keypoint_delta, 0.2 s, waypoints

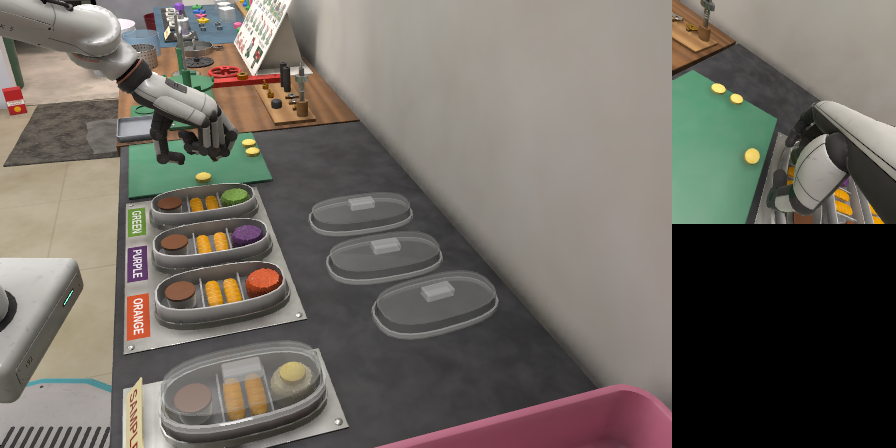R -264 498 1003, 3 100 1, 98 -3 18, 27, tips 23 33 155, 23 100 156, 9 62 106, -14 57 94, -30 55 84. Base. Camera 563, 1 54 84, 100 -1 0

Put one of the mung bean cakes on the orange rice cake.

R495538540508500496496500504t501500500i500500500m500500500r500500500l500500500 B500500500
